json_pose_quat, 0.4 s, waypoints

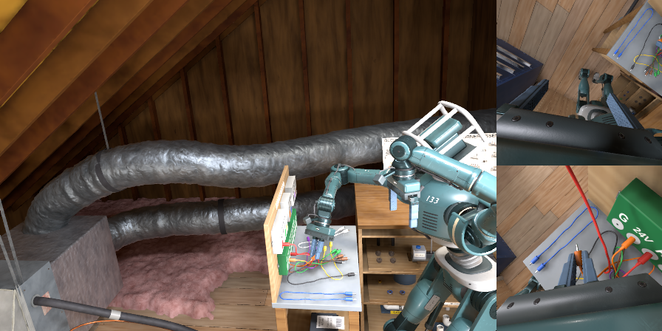R 512 -112 131, 37 31 -88, 63 -78 -1, 12. L 331 250 448, 0 0 -100, 0 -100 0, 110. Base. Camera 886 1316 1038, -10 -94 -32, -98 14 -11
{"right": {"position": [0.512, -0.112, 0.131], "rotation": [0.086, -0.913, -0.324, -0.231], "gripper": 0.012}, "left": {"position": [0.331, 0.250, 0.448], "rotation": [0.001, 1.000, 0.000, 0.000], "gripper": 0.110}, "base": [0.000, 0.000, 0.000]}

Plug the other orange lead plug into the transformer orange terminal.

{"right": {"position": [0.467, -0.231, 0.230], "rotation": [0.040, -0.960, -0.140, -0.238], "gripper": 0.000}}
